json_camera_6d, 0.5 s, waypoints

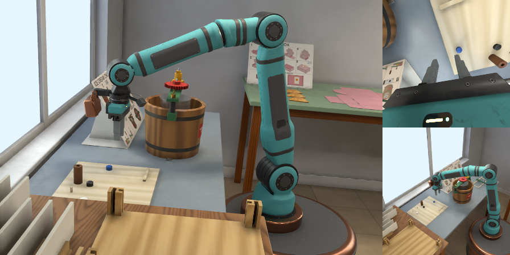R -257 25 1520, -7 95 32, -12 31 -94, 40. Base. Camera 645, 8 -95 -31
{"arm": {"position": [-0.257, 0.025, 1.520], "rotation": [0.990, 0.109, -0.092, -0.122, 0.306, -0.944], "gripper": 0.040}, "base": [0.000, 0.000, 0.000]}

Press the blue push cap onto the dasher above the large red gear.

{"arm": {"position": [-0.290, 0.127, 1.512], "rotation": [0.997, 0.081, 0.009, -0.017, 0.316, -0.948], "gripper": 0.040}, "base": [0.000, 0.000, 0.000]}
